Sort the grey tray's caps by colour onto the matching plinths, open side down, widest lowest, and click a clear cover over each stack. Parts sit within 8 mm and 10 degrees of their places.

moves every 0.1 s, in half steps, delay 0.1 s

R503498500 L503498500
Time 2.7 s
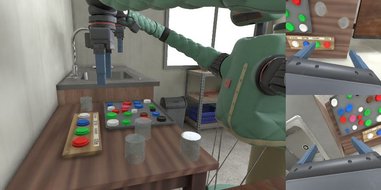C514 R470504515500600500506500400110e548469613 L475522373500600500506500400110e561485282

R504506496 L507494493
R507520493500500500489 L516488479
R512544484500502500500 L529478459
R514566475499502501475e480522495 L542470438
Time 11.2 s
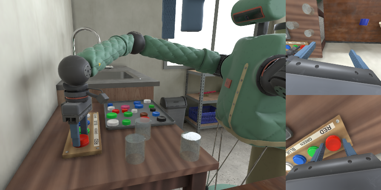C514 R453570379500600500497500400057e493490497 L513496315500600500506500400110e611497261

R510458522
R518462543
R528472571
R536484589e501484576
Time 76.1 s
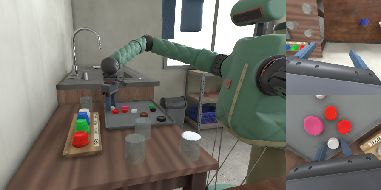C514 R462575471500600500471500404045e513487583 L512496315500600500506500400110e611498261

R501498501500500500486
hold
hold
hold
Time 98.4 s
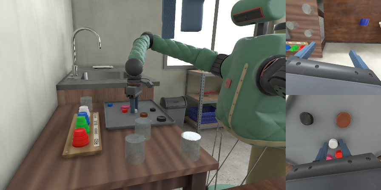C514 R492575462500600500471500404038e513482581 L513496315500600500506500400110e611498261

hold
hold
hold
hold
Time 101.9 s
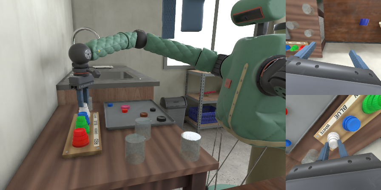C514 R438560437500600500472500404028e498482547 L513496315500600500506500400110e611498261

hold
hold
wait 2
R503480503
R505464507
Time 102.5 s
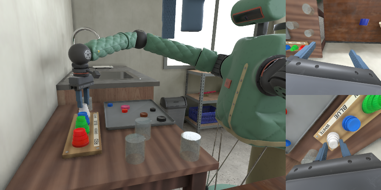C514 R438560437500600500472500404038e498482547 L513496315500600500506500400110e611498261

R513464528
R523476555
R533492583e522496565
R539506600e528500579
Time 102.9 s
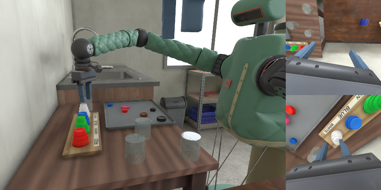C514 R440555442500600500471500404038e501480553 L513496315500600500506500400110e611498261

R544516604e531510585
R544526604e533520586
R544530604e535522583
R542534603e538524580
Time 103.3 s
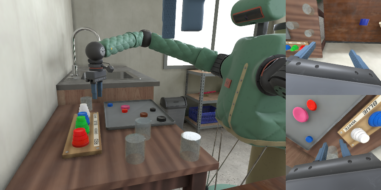C514 R448558463500600500472500404038e509480573 L513496316500600500506500400110e611498260

R539538594
R534540585
R523536555
R512530532
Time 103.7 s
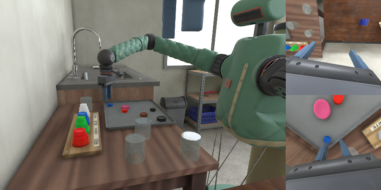C514 R456566482500600499472499404038e518485590 L513496316500600500506500400110e611498260

R506516511
hold
hold
hold
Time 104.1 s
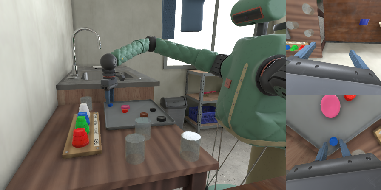C514 R458571486500600500472500404038e520487593 L512496315500600500506500400110e611498260

R501510501
R501522501
R501522501
R501510501
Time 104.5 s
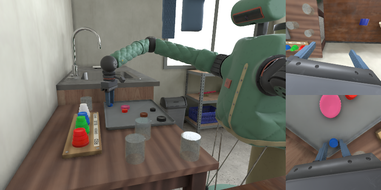C514 R458574486500600500472500404038e519488593 L513496316500600500506500400110e611498260

Re492500490
hold
R501496501
R500498503500500500486
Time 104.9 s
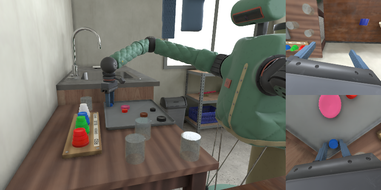C514 R458575486500600500472500404038e519488593 L513496315500600500506500400110e611498260

hold
hold
hold
hold
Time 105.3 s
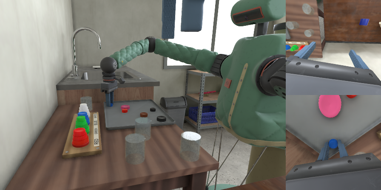C514 R458575486500600500472500404028e519488593 L513496315500600500506500400110e611498260

hold
R501498501500500500495
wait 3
R503482503
R501464499
R497454479500504500500
R492454455500506500500
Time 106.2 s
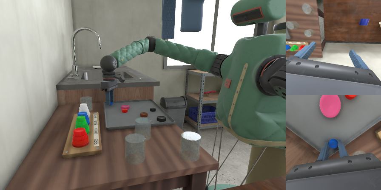C514 R457570486500600500471500404028e519486592 L513496316500600500506500400110e611498260

R487456431500508500500e461476433
R481458413500510500500e455474416
R481460402500512500500e453476406
R481466402499512501500e454484405
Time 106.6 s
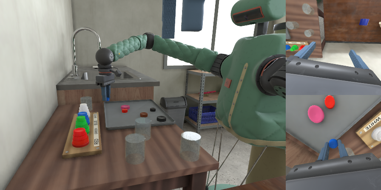C514 R455563473500600500466500406028e514481582 L513496315500600500506500400110e611498260

R481466402499512501500
R479470401499512501500
R481476399499514501500
R479480398500514500500e463496391
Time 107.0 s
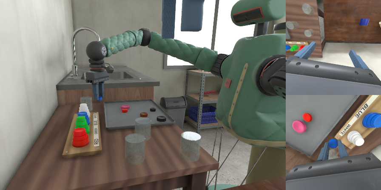C514 R450556452500600500458500409028e506478563 L513496315500600500506500400110e611498261

R479484395500512500500e466498386
R481490399499510501500e469506391
R481504410499510501500e472514399
R483514420499510501500e474522406
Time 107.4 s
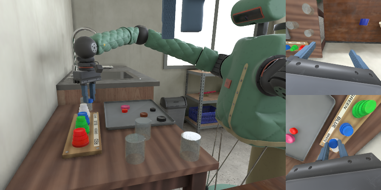C514 R445554430501600500450501413028e499476543 L512496315500600500506500400110e611498261

R490524448
R497524479499502501500
R500514497
hold
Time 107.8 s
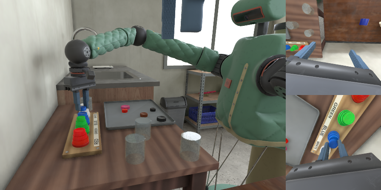C514 R443558418500600500446500416028e496479531 L512496315500600500506500400110e611497261

hold
hold
R501502501
R500506503
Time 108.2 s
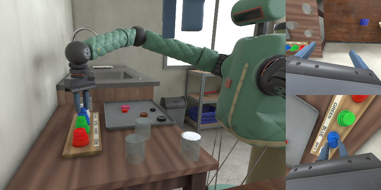C514 R443559418500600500446500416028e496479531 L513496315500600500506500400110e611497261

R502506504
R503502503500500500510
hold
hold
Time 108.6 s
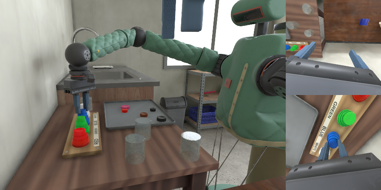C514 R442561418500600500446500416028e496480531 L512496315500600500506500400110e611497261

hold
hold
hold
R500482503
R503466506
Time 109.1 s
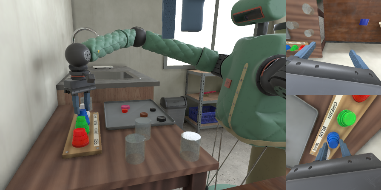C514 R443561418500600500446500416038e496480531 L513496315500600500506500400110e611497261

R516462518500502500500
R530472535500506500500
R547486558500508500500
R560498573500510500500e519486568
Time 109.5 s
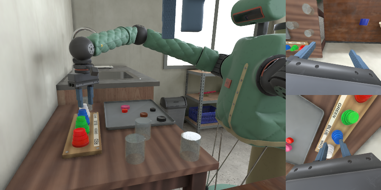C514 R446555422500600500444500417038e498477535 L513496315500600500506500400110e611497261

R569510581500512500500e522490574
R569514581500514500500e524494575
R570522584500514500500e524502575
R568524583500512500500e525504574
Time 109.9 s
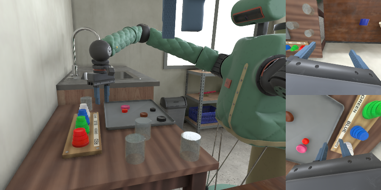C514 R460557439499600500437500423038e503473552 L513496315500600500506500400110e611498261

R567528582501512499500e525510571
R568532580500514497500e526512569
R562536572500512497500
R551536562500508500500
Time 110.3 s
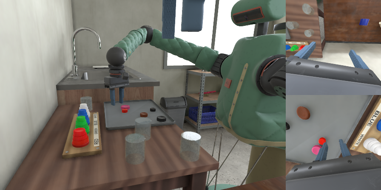C514 R474564455500600500430500429038e510473569 L513496315500600500506500400110e611498260

R536532541500506500500
R520524523
R509514508
hold
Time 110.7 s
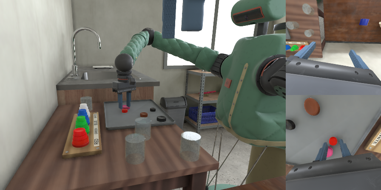C514 R480571462500600500427500431038e514476578 L513496315500600500506500400110e611498260

hold
hold
R500510503
R500522503
R501522501
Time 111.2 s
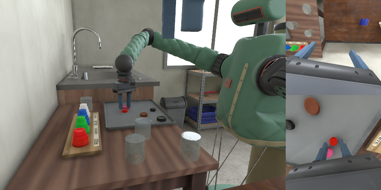C514 R480572463500600500427500431038e513478578 L513496315500600500506500400110e611498261

R501510501
hold
hold
R501498501500500500486
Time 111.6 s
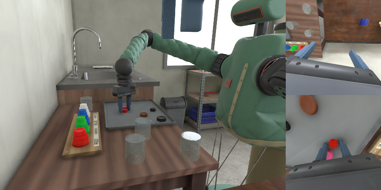C514 R480575462500600500427500431038e513478578 L512496315500600500506500400110e611498261

hold
hold
hold
hold
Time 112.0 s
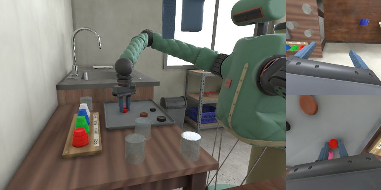C514 R480575462500600500427500431028e512478578 L513496315500600500506500400110e611498260

R503498503500500500495
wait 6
R500500503
Re494500489
hold
R501500501
R501496501
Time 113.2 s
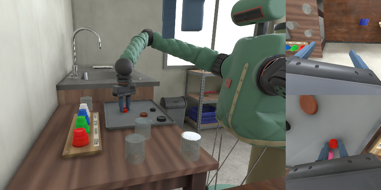C514 R480575463500600500427500431028e513478577 L513496315500600500506500400110e611497260

R501484501
R500468497
R496458478500496500500
R488458454500492500500
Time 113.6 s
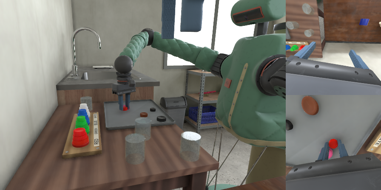C514 R480571462500600500427500431028e513476578 L512496315500600500506500400110e611498260

R478464423500486500500e465488423
R471468407500482500500e458492406
R469472400499480501500e458500400
R468474398499480501500e459506399
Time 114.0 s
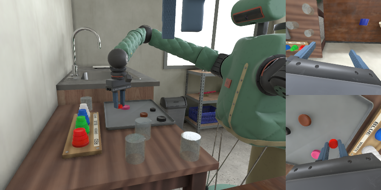C514 R474564445501600501435501424028e508473564 L512496315500600500506500400110e611498260

R468476398499480501500e461510394
R469478397499478501500e465512393
R469482397499478501500e468518393
R468482398499478501500e472520391
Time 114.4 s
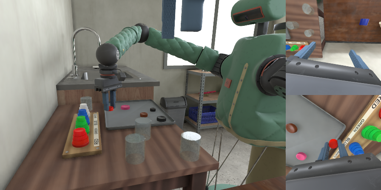C514 R466560421500600500449500414028e499474539 L513496315500600500506500400110e611497261

R466484397499478501500e474524388
R468484395499478501500e479526386
R468490398500480500500e483530388
R469490400499480501500e487532386
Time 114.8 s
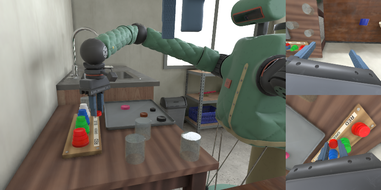C514 R459557399501600501463501407028e496477518 L512496315500600500506500400110e611497261

R469496402499482501500
R473502414499486501500
R483508441499490501500
R491510468499494501500
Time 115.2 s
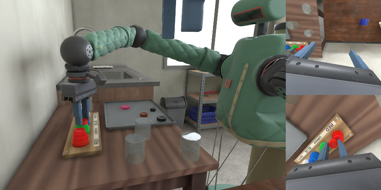C514 R454557381501600500473501404028e495481502 L512496315500600500506500400110e610497261

R497508492
hold
hold
hold
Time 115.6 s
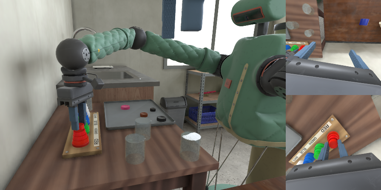C514 R453559379500600500475500403028e494484498 L513496316500600500506500400110e610497261

R501502501
R501506501
R503506503
R503500503500500500510
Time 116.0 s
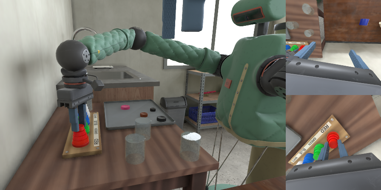C514 R453561379500600500475500403028e494484498 L513496315500600500506500400110e611497261

R503498503
hold
hold
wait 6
R504478501
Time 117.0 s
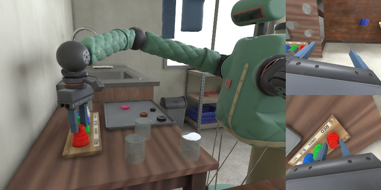C514 R453561379500600500474500403038e494484498 L513496315500600500506500400110e610497261

R511464499500498500508
R538460491500492500500
R568468481500486500524e507482480
R593476471500482500500
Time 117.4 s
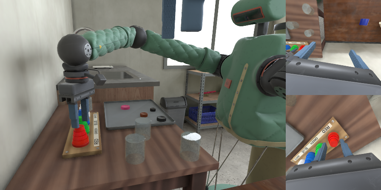C514 R458555377500600500478500402056e496480498 L513496315500600500506500400110e611497261

R605484468500478500512
R612494466500476500500
R610500465500476500500
R605510468500480500500e506502460
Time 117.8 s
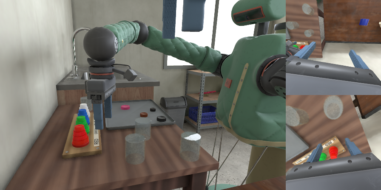C514 R477553371500600500492500400074e497477495 L513496315500600500506500400110e611497261

R592516473500482500500e505506462
R564520483499488499500e501514466
R535520491499494499500
R511512499
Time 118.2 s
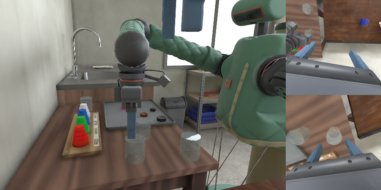C514 R495556365500600500505500400074e498476490 L513496315500600500506500400110e610497261

hold
hold
hold
R501516501
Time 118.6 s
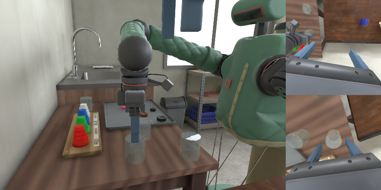C514 R496558365500600500505500400074e498477489 L512496315500600500506500400110e610497261

R501534501
R501540501
R501532501
R503522503
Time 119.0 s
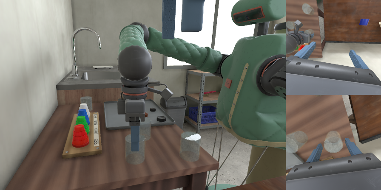C514 R496566364500600500505500400074e497481488 L512496315500600500506500400110e610497261

R503510503
hold
hold
R501498501500498500469
hold
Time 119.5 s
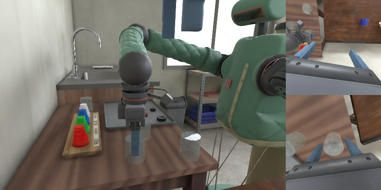C514 R496567364500600500505500400074e497482488 L513496315500600500506500400110e610497261

R503498503500500500500
R503496503
hold
hold
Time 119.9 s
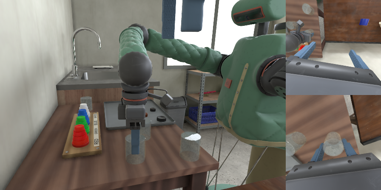C514 R496567364500600500506500400057e497482488 L513496315500600500506500400110e610497261

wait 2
R501480501
R499464504
R485450508
R467444513
